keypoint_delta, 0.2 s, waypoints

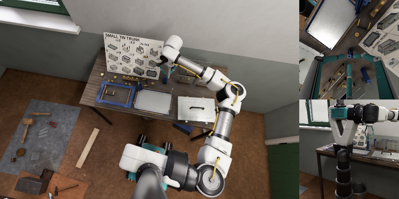R 120 899 535, 0 100 0, 4 0 100, 33, tips 0 -23 200, 20 11 199, -20 12 199. Base. Camera 1049, 0 93 36, 100 0 0

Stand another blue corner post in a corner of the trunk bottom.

R500529500500501495499501504t500500500i500500500m500500500
